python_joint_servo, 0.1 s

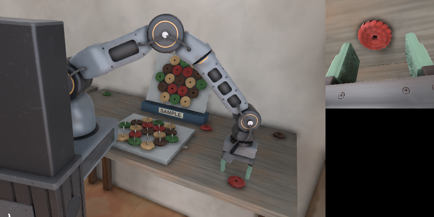R joints 82 56 82 0 42 -67, 135 -527 55, 0 0 -100, 25 97 0, 68. Torso joints 556. Base. Camera -575 -405 524, 91 17 -37, 21 -98 6
arm.servo_j([1.429, 0.969, 1.432, -0.003, 0.740, -1.174])
arm.gripper.move(0.068)
torso.move(0.556)
base.move(0.000, 0.000, 0.000)

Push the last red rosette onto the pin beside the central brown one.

arm.servo_j([1.435, 1.016, 1.394, -0.006, 0.725, -1.176])
